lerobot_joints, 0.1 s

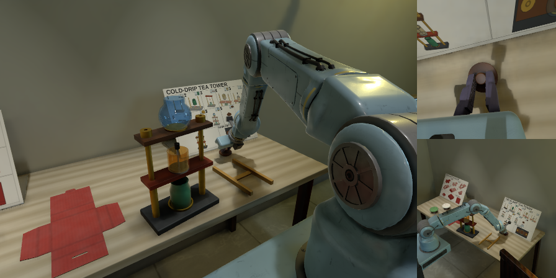R joints 23 73 -5 74 91 20 63, 727 -267 30, 60 -2 -80, -2 -100 1, 18. Torso joints 585. Camera -17 282 477, 78 -48 -40, -52 -85 -1
{"j1.pos": 22.6, "j2.pos": 72.8, "j3.pos": -5.4, "j4.pos": 73.5, "j5.pos": 90.8, "j6.pos": 20.4, "j7.pos": 62.8, "grip.pos": 25, "t1.pos": 585.0}

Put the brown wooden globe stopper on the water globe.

{"j1.pos": 22.6, "j2.pos": 71.8, "j3.pos": -5.4, "j4.pos": 74.4, "j5.pos": 90.4, "j6.pos": 20.5, "j7.pos": 63.0, "grip.pos": 1, "t1.pos": 585.1}
